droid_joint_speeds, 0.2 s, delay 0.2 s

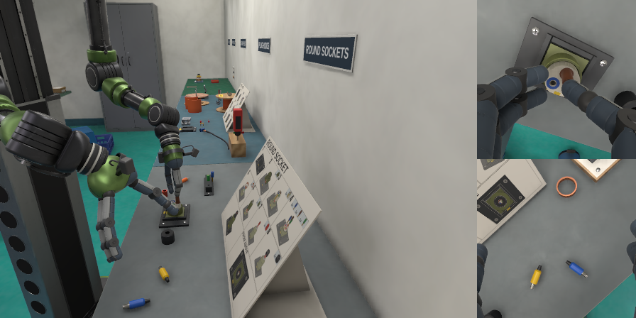R joints 26 -13 105 51 -72 62, 489 -308 200, 55 -12 -83, -30 -95 -7, 126, tips 0 -75 146, 12 74 147, -12 74 147. L joints -26 -13 93 23 -44 144, 380 42 88, 1 -1 -100, 64 -77 1, 12, tips 0 14 144, 12 -16 147, -12 -15 146. Torso joints 841. Base. Camera 777 -728 531, -23 90 -37, 97 24 0

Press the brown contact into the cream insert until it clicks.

[0.00, 0.00, 0.00, 0.00, 0.00, 0.00, 0.00, 0.000, 0.000, 0.000, 0.000, 0.000, 0.000, 0.000, 0.000, 0.000, -0.01, 0.00, 0.02, -0.01, -0.02, 0.02, 0.86, 0.000, 0.009, 0.006, 0.000, 0.000, 0.000, 0.000, 0.000, 0.000, -0.002, 0.000, 0.000, 0.00]
